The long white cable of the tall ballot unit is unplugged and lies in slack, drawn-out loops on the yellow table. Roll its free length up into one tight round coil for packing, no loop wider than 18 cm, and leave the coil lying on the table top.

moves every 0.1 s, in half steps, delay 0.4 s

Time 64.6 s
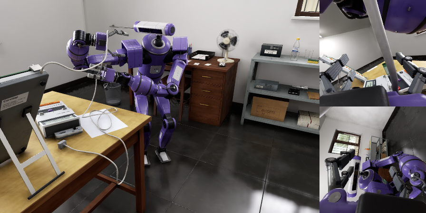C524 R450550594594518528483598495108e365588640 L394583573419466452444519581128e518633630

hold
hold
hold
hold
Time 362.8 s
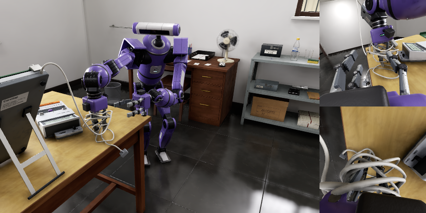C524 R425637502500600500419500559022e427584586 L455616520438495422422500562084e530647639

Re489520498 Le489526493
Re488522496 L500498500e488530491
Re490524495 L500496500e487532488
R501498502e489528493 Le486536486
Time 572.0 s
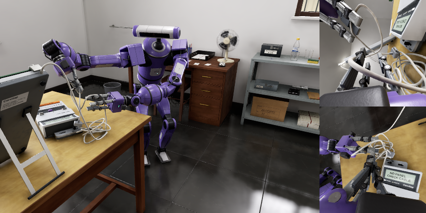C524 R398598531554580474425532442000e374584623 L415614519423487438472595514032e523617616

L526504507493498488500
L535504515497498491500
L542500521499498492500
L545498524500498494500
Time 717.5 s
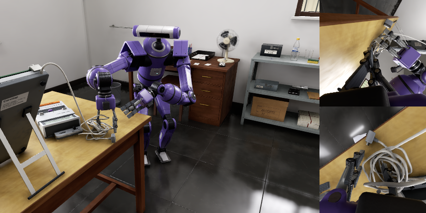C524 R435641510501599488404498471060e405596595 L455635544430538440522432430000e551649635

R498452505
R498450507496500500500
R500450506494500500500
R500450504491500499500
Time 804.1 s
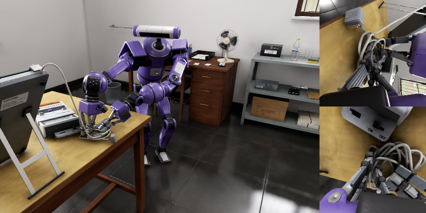C524 R414643500485597481560524576010e412604592 L427642513433541438470409472000e521614616

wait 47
L497504499
L497508499
L498510501
L498510501
hold
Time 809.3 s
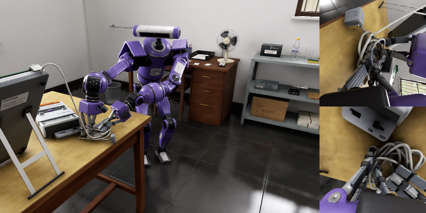C524 R414643500485597481560524576010e412604592 L427642513433541438470409472000e521614616

hold
hold
hold
hold
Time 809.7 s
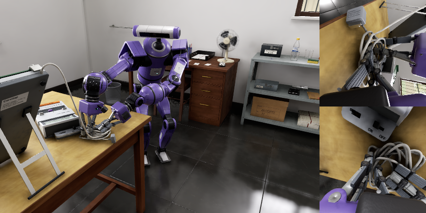C524 R414643500485597481560524576010e412604592 L426644512433541438471409472000e521615616

hold
R499502498503486501500
R499502498503472503500
R499500498504466505500
R497500499505464507500
R497502497505462507500
R499502498504462505500
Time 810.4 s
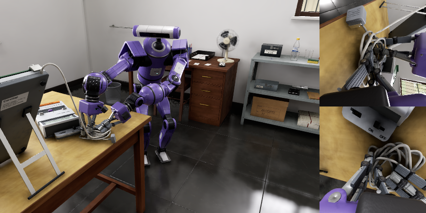C524 R414644500485597481557524579010e412604592 L426644512433541438471409472000e521615616

R497502499504462505500
R497504499505460507500e489492504
R498504501505460509500
R496504501505460509500
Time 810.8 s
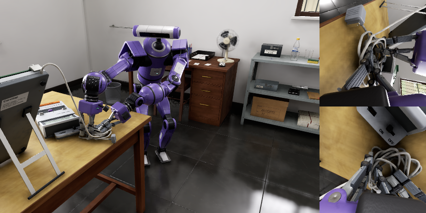C524 R413643499485597480537524590011e411603593 L426644513433541438471409472000e520615616

R496506501505460507500
R496508501505460507500
R496508501507458508500
R497508503507462508500
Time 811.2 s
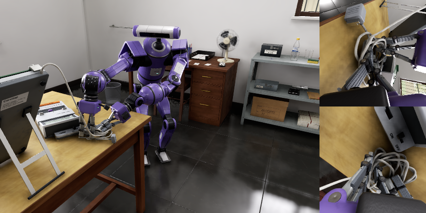C524 R413643499487597479512522597011e410602593 L426644513433541438471409472000e520615616

R497508503503486503500
R495508504500512500500 L504500494499500498500
R495508504497524499500
R497506503497528497500
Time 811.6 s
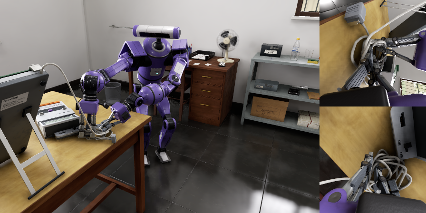C524 R413642498489597478482519596010e409601593 L426644513433541438471409472000e520615616

R495506504499530496500
R494506502499530496500
R496504500496530495500
R496502500495532493500
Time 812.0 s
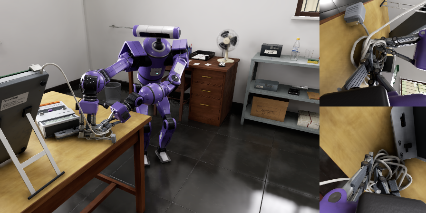C524 R413642498488597478488520597010e410601593 L426644513433541439470409472000e520615616

R496502501495532493500
R498502501496532495500
R499502498496534495500
R499500498495534493500
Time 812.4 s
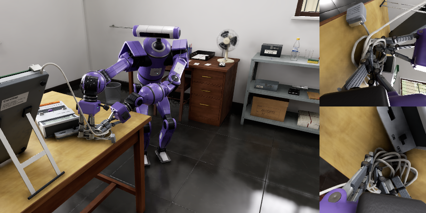C524 R413643498487597479511522597009e411602592 L426644513433541438470409472000e520615616

R499500498495532493500
R499502498495532493500
R499502498495534493500e500498500
R499500498493534494500
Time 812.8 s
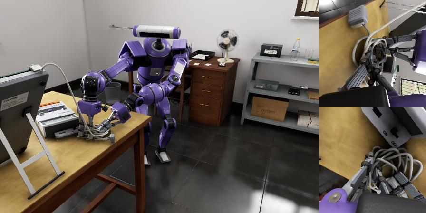C524 R412643498486597480536524590009e412603592 L426644512433541438470409472000e520615616

R499498498493534494500
R502500499495534493500
R502502499497534492500
R503502497495534493500
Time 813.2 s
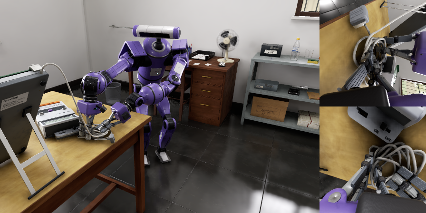C524 R412643498486597480557524578009e413603592 L426644512433541438470409472000e520615616

R503500497495534493500
R504500499496530495500
R504500499499508498500
R506502498503482501500
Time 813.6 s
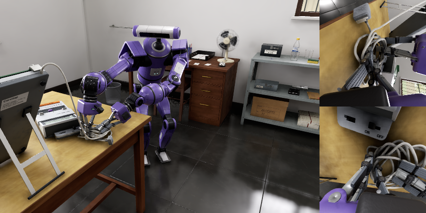C524 R412643498485597481576524561009e413603592 L427644512433541438470409472000e521615616

R506502500503470503500
R504500500504468505500
R502500499504468505500
R502502499504468505500
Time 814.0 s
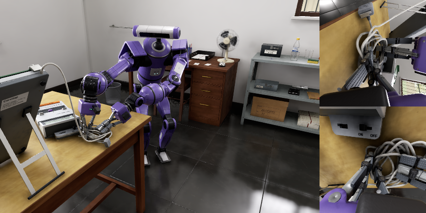C524 R412643498484597481585523548009e414603591 L427644512433541438470409472000e521615616

R502502499504466505500
R500500500504466505500
R501500502504466505500
R501502502505466507500
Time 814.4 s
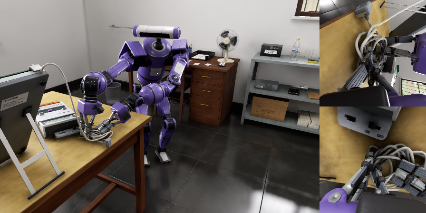C524 R412643498485597481571524566009e414603591 L426644512433541438470409472000e521615616

R500502500505468507500
R500502500504472505500
R500502504502492499500
R500502504499516496500e493500505
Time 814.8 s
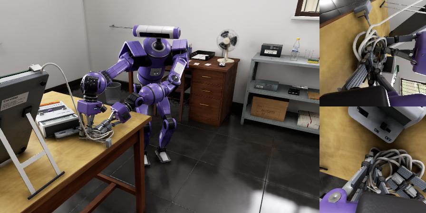C524 R413643498487597480551524583009e412603592 L426644513433541438470409472000e520615616

R501502504496528495500
R503502503496528495500
R503502501498518494500
hold
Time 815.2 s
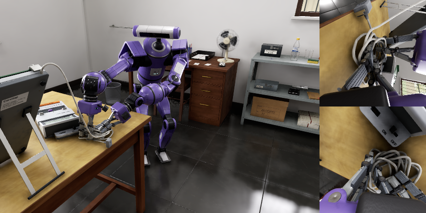C524 R413643499487597480536524590009e412603592 L426644513433541438470409472000e520615616

hold
hold
hold
hold
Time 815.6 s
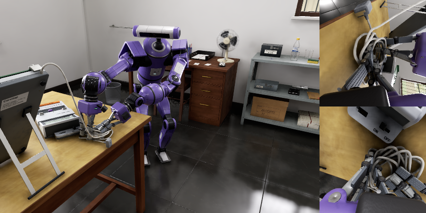C524 R413643499487597480553524581009e411604593 L426644512433541438470409472000e521615616

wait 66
L503482503499500503500
L507464506497500503500
L510456509497500503500e529506498
L508456510497500503500
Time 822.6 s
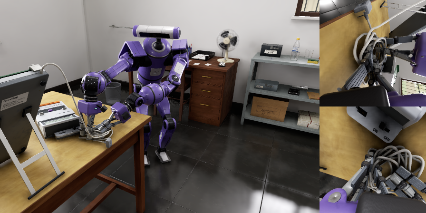C524 R413643499487597480553524581008e411604593 L426644513433541438470409472000e521615616

L510458511497500503500
L516462513497500503500
L523464521497500503500
L527466526497500503500
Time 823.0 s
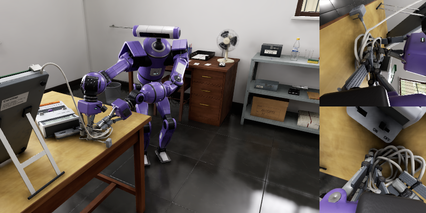C524 R413643499487597480553524581009e411603593 L428638514432539438471408473000e525615616

L531472533500500504500
L537478537503500503500
L545488541506498504500
L548494544508496505500
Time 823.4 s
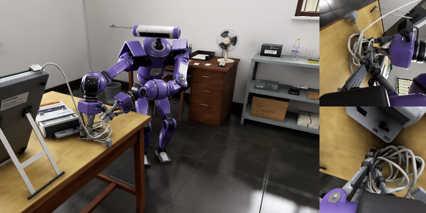C524 R413643499487597480553524581008e411603593 L431629517432536437474407475000e533617615

L551502547513496506500
L554504548515496507500
L557506550515494507500
L557506550515494507500
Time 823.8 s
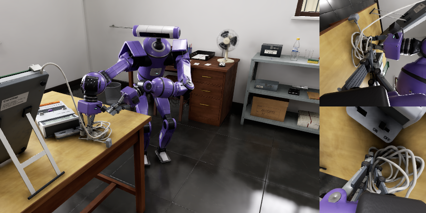C524 R413643499487597480553524581008e411603593 L439624526432535436477407473000e544623617

L557506550515494507500
L553506546515494507500
L534504528
L510502509
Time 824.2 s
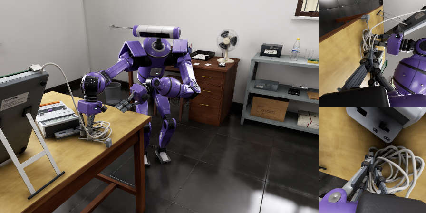C524 R413643499487597480553524581008e411603593 L451624536433538437483409463000e556630622

R498502501
hold
hold
R500500500
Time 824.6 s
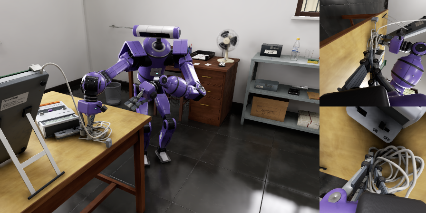C524 R413643499487597480553524581008e411603593 L461625546433541438489412454000e566635627

hold
R500500500500500500521
R502496499
R500494500500500500540
R500494500500502500540
R500494500
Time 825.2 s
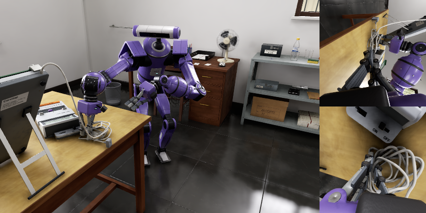C524 R413643499487597480553524581008e411604593 L461625546433541438489412454000e566635627

hold
R500496500
hold
hold
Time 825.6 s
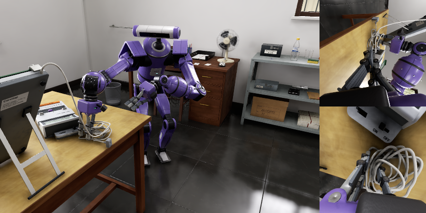C524 R413642499487597480554524581035e411603593 L461625546433541438489412454000e566635627

hold
hold
hold
hold
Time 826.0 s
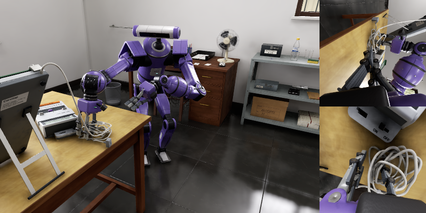C524 R413642499487597480554524581049e411603593 L461625546433541438489412454000e566635627

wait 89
R500498500500500500492 L477500479496502500500
R502496499 L453498458489504498500
R499496498 L441498449485506495500
R499496498 L443498450485506495500
R501494497 L444496452483506495500
R501496497 L444498452483504495500
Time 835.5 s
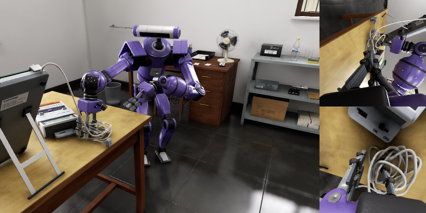C524 R413641499487597480554524581049e411603593 L458625542433540438488411456000e564634626

R499496498 L446500452486504497500
R500496500 L449502455488504496500
R502496499 L455506459492502495500
L458512462495502493500
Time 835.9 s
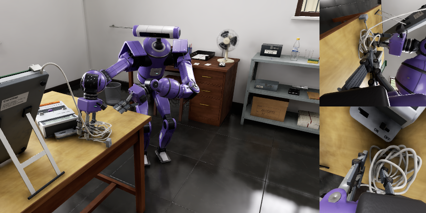C524 R413640499487597480554524581041e412602592 L445625531431535437483407468000e553629621

R500500500 L466518466498502494500
L473522472498500494500
L480524480500500496500
L486524486500500496500
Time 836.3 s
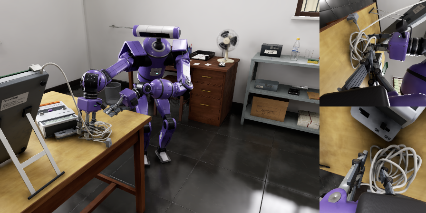C524 R413639498487597480554524581041e412601592 L435626522430533436478406475000e541622616

L491526488502500495500
L493526492
L493528494502500499500
L495530493503500497500
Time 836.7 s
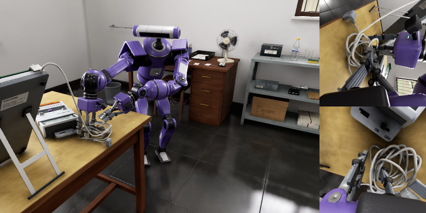C524 R413639498487597480554524581041e412601592 L429630516431535437475406475000e532616615

L495528491503500497500
L493526494503500497500
L493528494
L493524494501500497500
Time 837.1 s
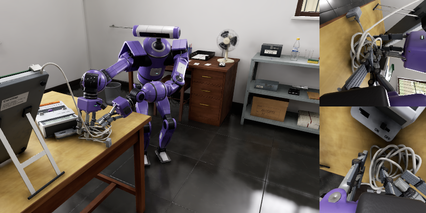C524 R413639499487597480554524581041e412601592 L428637514432538437473407474000e527615615

L496516495
hold
L500502500
R500500500500500500460
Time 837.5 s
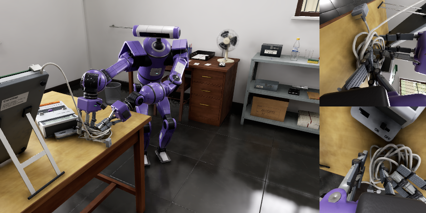C524 R413639499487597480554524581041e412601592 L426642513432540438471408472000e522614616

R500500500500500500460
R500500500500500500460
R500500500500500500460
hold
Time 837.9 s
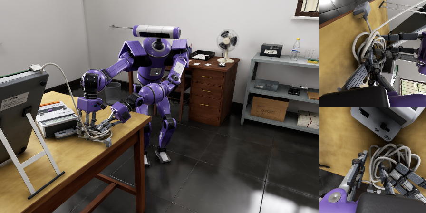C524 R413639499487597480554524581041e412601592 L426644512433541438470409472000e520614616

hold
hold
hold
R500500500500500500500
